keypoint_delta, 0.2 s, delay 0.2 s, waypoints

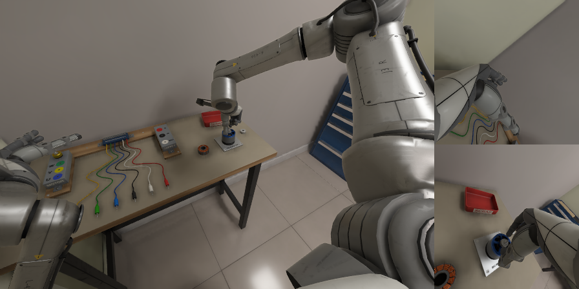R 50 435 589, 0 100 0, 41 0 91, 16, tips 16 28 122, 18 73 124, 7 47 80, -11 43 71. L -408 271 338, 15 9 98, 98 -15 -14, 104, tips 9 10 133, 25 -112 135, 7 -113 135, -11 -113 131. Base. Head -27 41. Camera 509, 0 66 75, 100 0 0

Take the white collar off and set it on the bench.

R500510501504500507496500489t501507500i501493500m500500500r500500500 L500500500501499499501499499 B500500500 E503499
